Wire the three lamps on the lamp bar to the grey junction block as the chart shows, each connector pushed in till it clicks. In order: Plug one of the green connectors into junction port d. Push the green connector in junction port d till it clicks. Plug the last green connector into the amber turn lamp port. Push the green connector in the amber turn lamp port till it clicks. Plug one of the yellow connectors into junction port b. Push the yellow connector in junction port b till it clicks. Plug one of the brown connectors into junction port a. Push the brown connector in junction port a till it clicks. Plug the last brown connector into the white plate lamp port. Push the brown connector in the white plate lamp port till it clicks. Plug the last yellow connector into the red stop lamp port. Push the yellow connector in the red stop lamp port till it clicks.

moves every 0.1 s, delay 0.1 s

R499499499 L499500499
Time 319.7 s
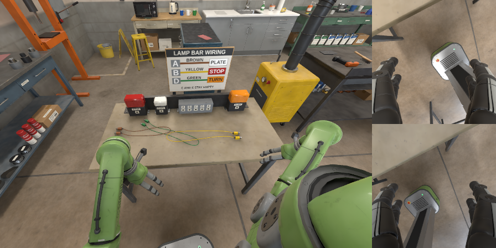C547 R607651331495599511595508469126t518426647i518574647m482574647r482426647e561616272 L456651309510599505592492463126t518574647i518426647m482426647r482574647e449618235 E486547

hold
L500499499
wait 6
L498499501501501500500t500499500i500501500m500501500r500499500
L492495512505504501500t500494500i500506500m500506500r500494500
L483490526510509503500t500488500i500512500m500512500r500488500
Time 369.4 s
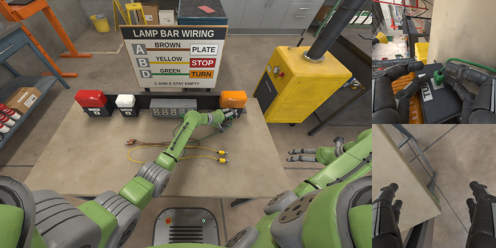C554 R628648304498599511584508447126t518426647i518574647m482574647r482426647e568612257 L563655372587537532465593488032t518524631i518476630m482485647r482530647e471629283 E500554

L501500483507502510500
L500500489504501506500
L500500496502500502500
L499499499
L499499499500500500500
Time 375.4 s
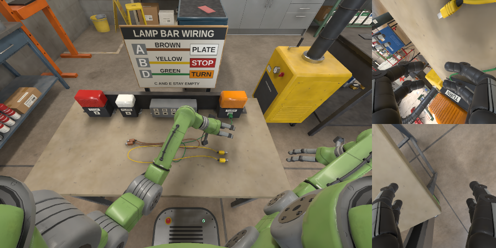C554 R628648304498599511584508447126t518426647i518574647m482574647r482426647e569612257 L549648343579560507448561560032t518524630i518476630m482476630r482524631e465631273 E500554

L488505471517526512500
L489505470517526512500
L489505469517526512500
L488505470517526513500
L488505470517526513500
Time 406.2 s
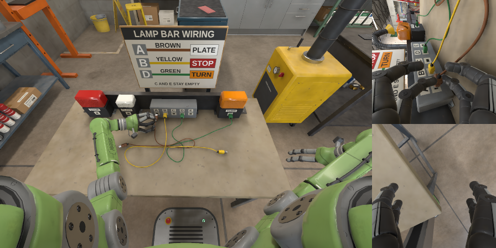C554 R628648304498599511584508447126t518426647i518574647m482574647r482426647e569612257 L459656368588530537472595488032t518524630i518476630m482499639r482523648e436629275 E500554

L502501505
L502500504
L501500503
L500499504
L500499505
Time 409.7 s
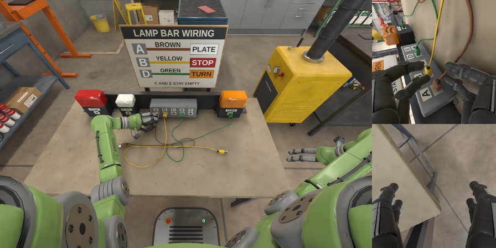C554 R628647304498599511584508447126t518426647i518574647m482574647r482426647e569611257 L460657367581544538453588498032t518524630i518476630m482485647r482529647e439631272 E500554

hold
L500499499m500509499r500490500
Lm500516493r500486498
Lm500516493r500483495
Lm500516492r500484494
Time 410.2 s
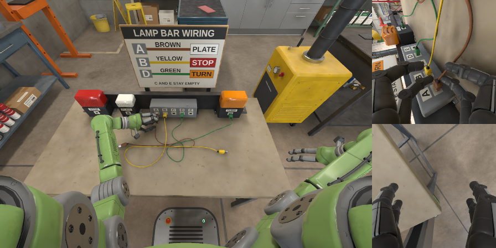C554 R628647304498599511584508447126t518426647i518574647m482574647r482426647e569611257 L460657367581544539453588498032t518524630i518476630m482496643r482520646e439631272 E500554

Lm500515491r500484494
Lm500514491r500484493
Lm500514491
hold
hold
hold
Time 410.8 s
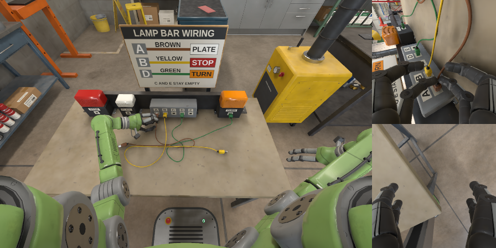C554 R628647304498599511584508447126t518426647i518574647m482574647r482426647e569611257 L460657367581544539453588498032t518524630i518476630m482500641r482516644e439631272 E500554

hold
L500499502
L500499504
L500499506
L501499507
L501499508
L501499509
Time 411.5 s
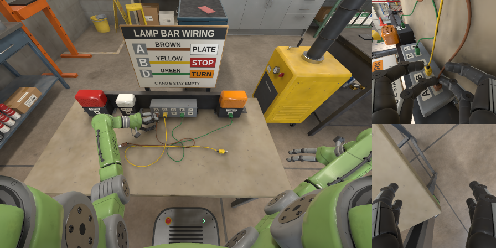C554 R628647304498599512584508447126t518426647i518574647m482574647r482426647e569611258 L460657369581544538453588498032t518524630i518476630m482500640r482517644e439630274 E500554

L501499510
L502499508m500512493
L501498508r500483493
L500497509
L501497509
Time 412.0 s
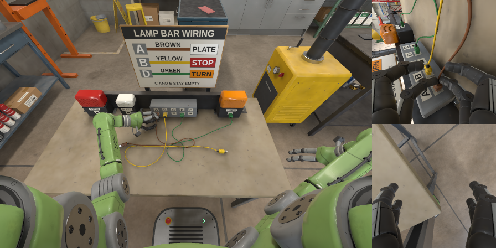C554 R628647305498599512584508447126t518426647i518574647m482574647r482426647e569611258 L461657371581544538453588497032t518524630i518476630m482501639r482518644e439630276 E500554

L501498510
hold
hold
hold
L500498507m500496495r500495490
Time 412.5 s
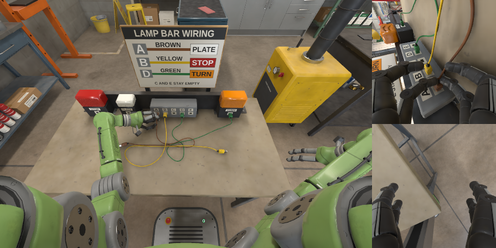C554 R628647305498599512584508447126t518426647i518574647m482574647r482426647e569611259 L461657372581544538453588497032t518524630i518476630m482501639r482518644e439630277 E500554

L500498506m500469490r500510485
L499497503m500465488r500511483
L496494498m500465487r500510484
L489489490m500490498r500505490
L484483484m500504503r500499500
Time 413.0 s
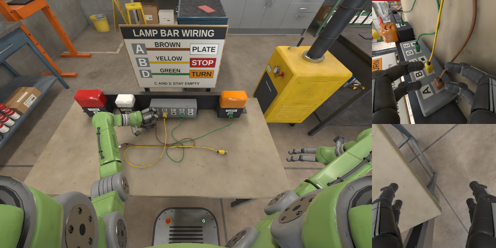C554 R628648304498599511584508447126t518426647i518574647m482574647r482426647e569611257 L460656370581544539453588497032t518524630i518476630m482468624r482527624e438630275 E500554

L488474481499498501500m500509507r500497507
L495471480496494503500r500496508
L502479484491486507500
L506490488487479511500
L509496490486475512500m500501500
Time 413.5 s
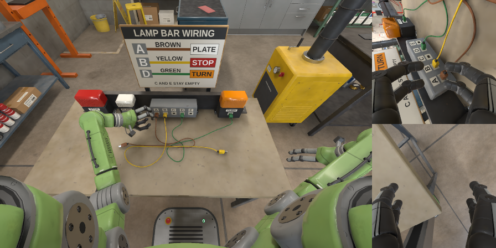C554 R628647304498599511584508447126t518426647i518574647m482574647r482426647e569611257 L456645363571554546448584482032t518524630i518476630m482475631r482525630e441629267 E500554

L509498490486474512500
L510500490486474512500
L510500490486475513500
L510500491486475513500
L510500491485474512500e508492505
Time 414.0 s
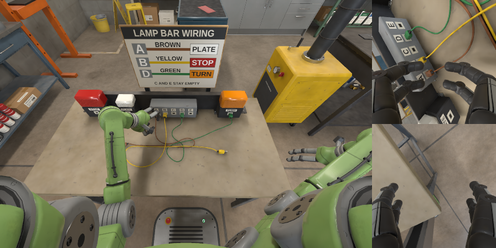C554 R628647304498599511584508447126t518426647i518574647m482574647r482426647e569611257 L460645358531579553450561438032t518524630i518476630m482476631r482524631e449627255 E500554

L511501491485473512500e509491514
L510501492485474513500
L510501492485474513500
L510501492486474513500
L510501492486474513500
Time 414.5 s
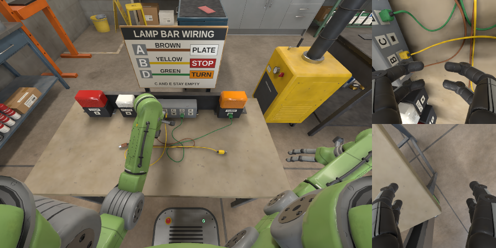C554 R628648304498599511584508447126t518426647i518574647m482574647r482426647e569612257 L465647353489594534478531407032t518524630i518476630m482476631r482524631e455622263 E500554

L510502492485474512500
L510502492485473512500
L510502493486474512500
L508502493488478511500
L505502494491483508500
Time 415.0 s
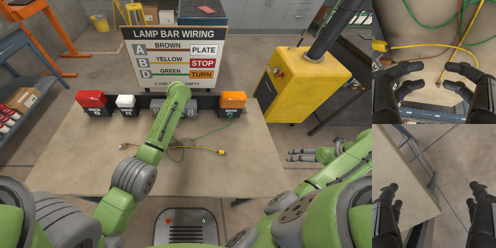C554 R628648304498599511584508447126t518426647i518574647m482574647r482426647e568612257 L470648349460592496520505402032t518524630i518476630m482476631r482524631e465605279 E500554

L502501495495491504500
hold
hold
hold
hold
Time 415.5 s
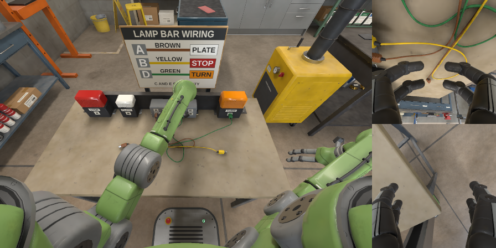C554 R628648304498599511584508447126t518426647i518574647m482574647r482426647e568612257 L471649347456589486531500405032t518524630i518476630m482476631r482524631e468596285 E500554

hold
L499500500
L498501500
hold
hold
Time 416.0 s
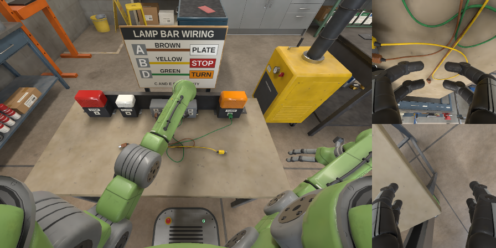C554 R628648304498599511584508447126t518426647i518574647m482574647r482426647e568612257 L470649348456589486531500405032t518524630i518476630m482476631r482524631e468597285 E500554

hold
L500499499 B500503500
B498514500
B495529500
B492543500
B491552500
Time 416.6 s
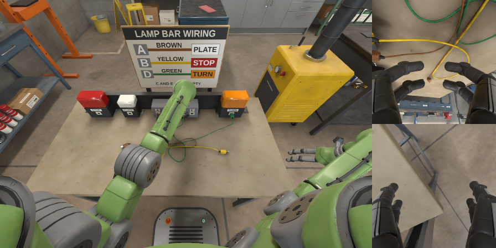C555 R626649304497599511584509447126t518426647i518574647m482574647r482426647e565611256 L469649347455588486530500405032t518524630i518476630m482476631r482524631e464597284 E500554

B490558500
B490559500
B491555500
B493546500
B494534500
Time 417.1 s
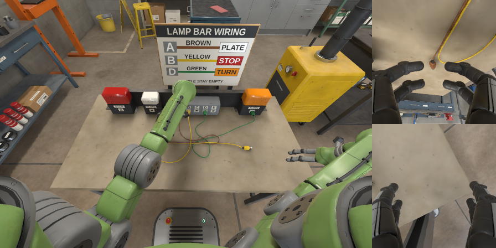C554 R629648304498599512584508447126t518426647i518574647m482574647r482426647e570612257 L471649348456589486530500405032t518524630i518476630m482476631r482524631e470597286 E500554

B496520500
hold
hold
hold
hold
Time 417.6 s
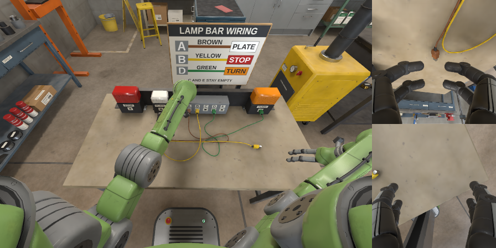C554 R629648304498599511584508447126t518426647i518574647m482574647r482426647e569612257 L471649348456589486530500405032t518524630i518476630m482476631r482524631e469597286 E500554

hold
hold
hold
hold
hold
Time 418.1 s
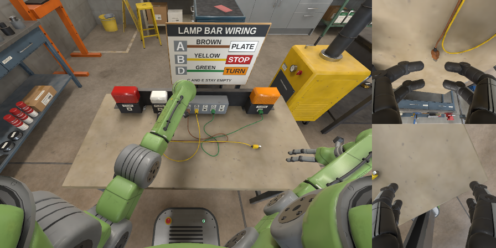C554 R628648304498599511584508447126t518426647i518574647m482574647r482426647e569612257 L471649348456589486531500405032t518524630i518476630m482476631r482524631e468597285 E500554

hold
Lm500507503r500493503
hold
Lm500507503r500493503
Lm500507502r500496503
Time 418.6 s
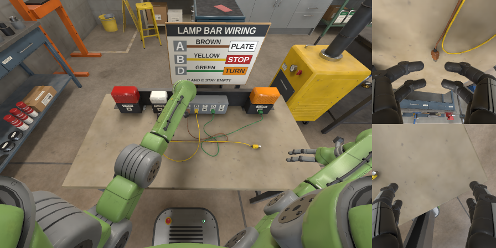C554 R628648304498599511584508447126t518426647i518574647m482574647r482426647e568612257 L471649348456589486530500405032t518524630i518476630m482480633r482520633e468597285 E500554

Lm500507502r500498503
Lm500507502r500500503
Lm500507502r500502504
Lm500504503r500503504
Lm500501503r500504503
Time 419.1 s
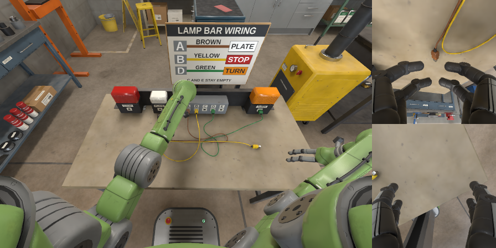C554 R628648304498599511584508447126t518426647i518574647m482574647r482426647e568612257 L471649348456589486530500405032t518524630i518476630m482490637r482518638e468597285 E500554

Lm500498504r500505504
Lm500496504r500505503
Lm500496504r500504503
Lm500496503r500505503
Lm500495503r500504503
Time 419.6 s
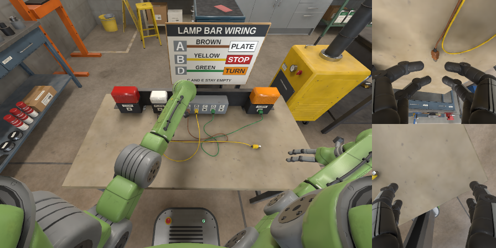C554 R628648304498599511584508447126t518426647i518574647m482574647r482426647e568612257 L471649348456589486530500405032t518524630i518476630m482487643r482525643e468597285 E500554

Lm500496503r500504502
L499499498
Lr500501501
hold
hold
hold
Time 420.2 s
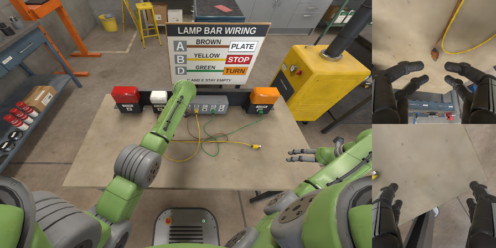C554 R628648304498599511584508447126t518426647i518574647m482574647r482426647e568612257 L471649347456589486530500405032t518524630i518476630m482482646r482529647e468597285 E500554

L497511500501499498500
L496523501501498496500
L495529501502497495500
L496528501502497495500
L497524500
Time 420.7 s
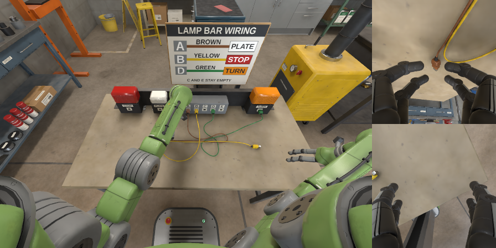C554 R628648304498599511584508447126t518426647i518574647m482574647r482426647e568612257 L469658348461591486534500406032t518524630i518476630m482482646r482529647e466602285 E500554

L499519499
L500514499
L500510499
L499505499
hold
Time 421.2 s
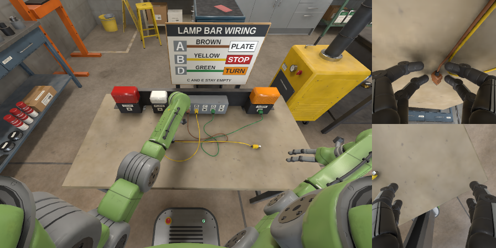C554 R628648304498599511584508447126t518426647i518574647m482574647r482426647e568612257 L469667348463592486534500406032t518524630i518476630m482482646r482529647e466608285 E500554

hold
hold
L499500499m500515494r500492501
Lm500516493r500489499
Lm500516493r500488499
Lm500515492r500487498
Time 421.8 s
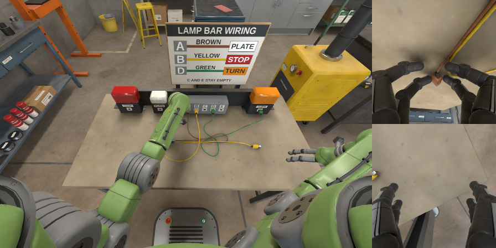C554 R628648304498599511584508447126t518426647i518574647m482574647r482426647e568612257 L469667348463592486534500406032t518524630i518476630m482492643r482524647e466608284 E500554

hold
Lr500486497
hold
hold
hold
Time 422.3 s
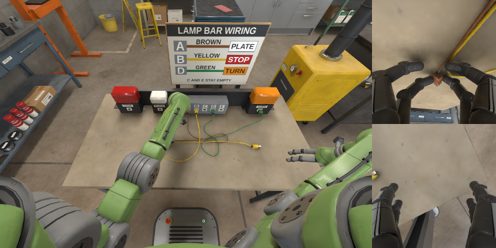C554 R628648304498599511584508447126t518426647i518574647m482574647r482426647e568612257 L469667348463592486534500406032t518524630i518476630m482493642r482524648e466608284 E500554

L499489499
L499479500500501499500
L498474503499505499500
L497476506498511500500
L497483507497520500500
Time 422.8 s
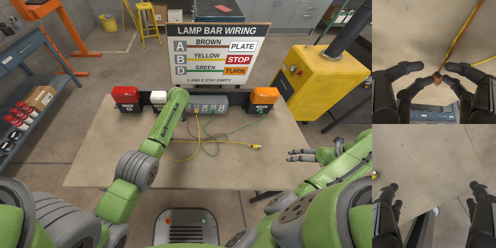C554 R628648304498599511584508447126t518426647i518574647m482574647r482426647e568612257 L469659349463592487529499404032t518524630i518476630m482493642r482524648e465605284 E500554

L497491506495528499500
L497496505494531499500
L497496506494531500500
L497498506494531500500
L497498507495531499500
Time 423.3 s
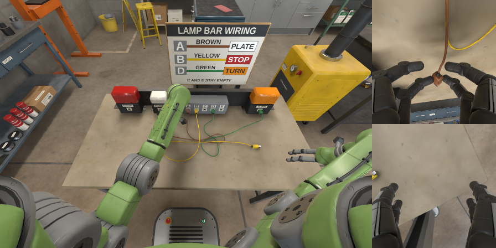C554 R628648304498599511584508447126t518426647i518574647m482574647r482426647e568612257 L468655353460592499479489403032t518524630i518476630m482493642r482524648e465608283 E500554

L496498508495532499500
L495497508494532499500
L495498508494532499500
L496498508495531499500
L496498508495531500500
